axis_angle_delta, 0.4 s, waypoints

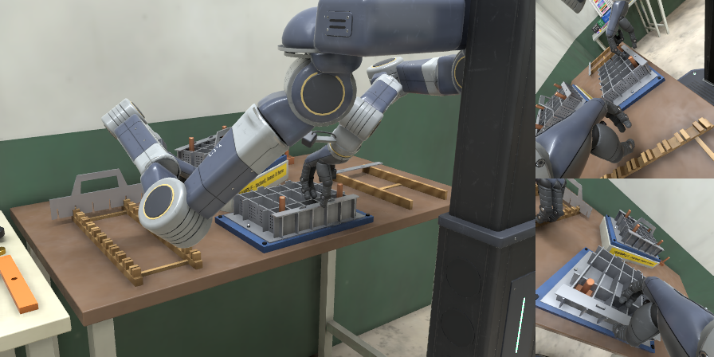R 336 -1 88, 6 0 -100, 99 -11 6, 36, tips 15 20 124, 24 71 125, 6 71 125, -10 40 65, -22 39 58. L 459 270 77, 0 0 -100, 0 100 0, 19, tips 15 -30 124, 24 -64 125, 6 -64 125, -10 -41 66, -21 -39 59. Base. Camera -590 766 505, 79 -54 -30, -56 -83 0

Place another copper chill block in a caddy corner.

right position: 3.5 -2.5 4.1; rotation: 0.11 0.62 0.78 0.6; gripper: 3.3; thumb: 0.0 0.3 0.0; index: 0.0 -0.1 0.0; middle: 0.0 0.0 0.0; ring: 0.0 0.0 0.1; little: 0.0 0.0 0.0
left position: 0.0 0.0 0.0; gripper: 1.9; thumb: 0.0 -0.1 0.0; index: 0.1 0.0 0.0; middle: 0.0 0.0 -0.1; ring: 0.0 0.0 0.0; little: 0.0 0.0 0.0
base: 0.0 0.0 0.0
